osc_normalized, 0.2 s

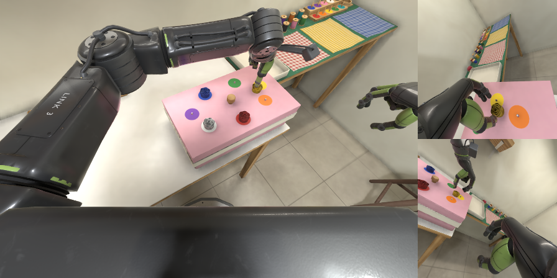R 343 -419 218, 26 1 -96, 93 25 26, 43, tips 15 18 124, 24 76 125, 6 76 125, -10 40 66, -21 39 59. L 521 -171 179, 1 0 -100, -91 40 -1, 38, tips 15 -20 125, 23 -73 125, 6 -73 125, -10 -41 66, -22 -39 59. Base. Head 0 62. Camera 86 -3 569, 47 0 -88, 0 -100 0

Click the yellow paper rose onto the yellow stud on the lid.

[0.000, 0.000, 0.000, 0.000, 0.000, 0.000, 0.10, 0.000, 0.000, 0.000, 0.000, 0.000, 0.000, 0.000, 0.000, 0.000, 0.000, 0.000, 0.000, 0.000, 0.000, 0.000, -0.001, 0.002, -0.009, 0.000, 0.000, 0.000, 0.20, 0.000, 0.000, 0.000, 0.000, 0.000, 0.000, 0.000, 0.000, 0.000, 0.000, 0.000, 0.000, 0.000, 0.000, 0.000, 0.000, 0.000, 0.000, 0.000, 0.000]
